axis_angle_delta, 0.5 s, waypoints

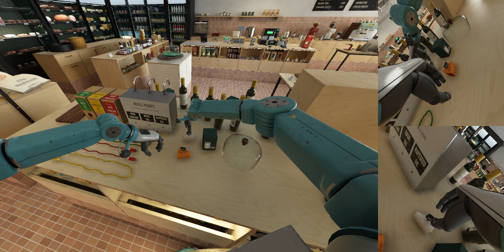R 648 -170 108, 0 0 -100, 100 -5 0, 27, tips 15 26 124, 22 67 126, 4 68 125. L 493 31 151, 1 0 -100, -43 90 0, 27, tips 15 -26 125, 21 -68 126, 4 -68 125. Base. Camera 113 -23 601, 73 -21 -65, -27 -96 0

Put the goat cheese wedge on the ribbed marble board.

right position: 0.0 -0.1 -0.2; rotation: -0.35 -0.94 -0.05 0.2; thumb: 0.0 0.0 0.0; index: 0.0 0.0 0.0; middle: 0.0 0.0 0.0
left position: 2.3 -0.4 0.1; rotation: 0.00 0.01 1.00 35.3; gripper: 2.7; thumb: 0.0 0.0 0.0; index: 0.0 0.0 0.0; middle: 0.0 0.0 0.0
base: 0.0 0.0 0.0
